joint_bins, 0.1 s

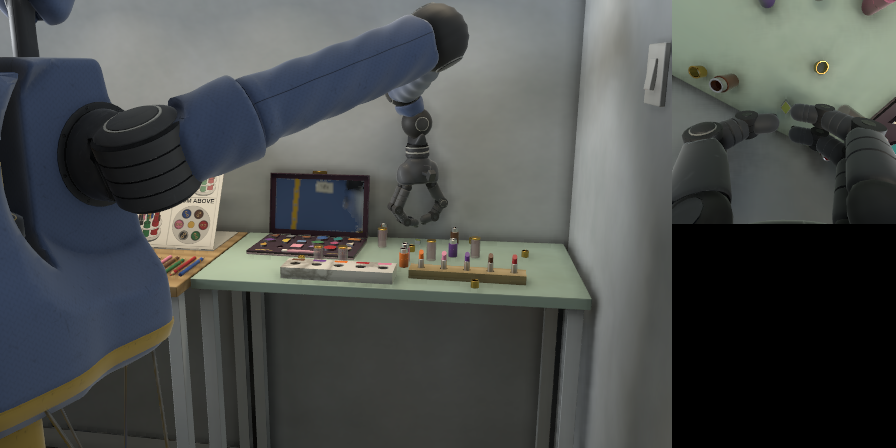R joints 113 29 -124 77 -71 22 -1, 936 -283 53, 4 -2 -100, -74 67 -4, 12, tips 0 -17 158, 15 17 160, -15 17 159. Torso joints 487. Base. Camera -599 -966 459, 83 51 -24, 52 -86 -1

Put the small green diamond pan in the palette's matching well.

128 128 128 128 128 129 124 21 128 128 128 128 128 128 128 128 129 128 128 128 128
